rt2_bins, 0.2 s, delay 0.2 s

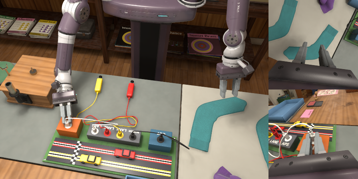R 601 -271 84, 88 31 -36, 34 -94 0, 13. L 453 361 206, 37 16 -91, 24 -97 -7, 36. Base. Camera 1037 83 891, -62 -10 -78, -15 99 0

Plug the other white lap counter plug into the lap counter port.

0 129 127 134 129 126 127 255 129 128 128 128 128 128 157 128 128 128
